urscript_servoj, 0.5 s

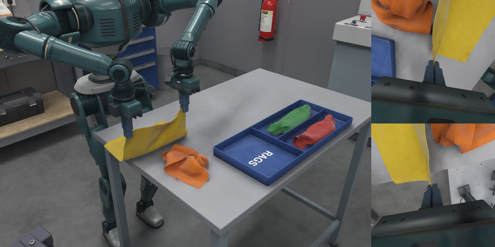R joints 101 45 -117 96 -84 70 -42, 483 -236 119, 0 0 -100, 100 0 0, 2. L joints 104 7 -121 82 -71 63 -23, 480 3 122, 1 -1 -100, -100 0 -1, 2. Torso joints 465. Base. Camera 1282 -706 665, -65 58 -49, 67 74 -2
servoj([1.7683, 0.7814, -2.0477, 1.6775, -1.4581, 1.2224, -0.7285]) # right
rq_move(251) # right
servoj([1.8181, 0.1186, -2.1155, 1.4367, -1.2328, 1.0971, -0.3959]) # left
rq_move(251) # left
set_torso([0.465])
set_base([0.000, 0.000, 0.0000])

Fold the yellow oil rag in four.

servoj([1.7814, 0.8509, -2.0740, 1.8233, -1.5727, 1.1581, -0.6151]) # right
rq_move(255) # right
servoj([1.8645, 0.1133, -2.1723, 1.5539, -1.3249, 0.9994, -0.2655]) # left
rq_move(255) # left
set_torso([0.467])
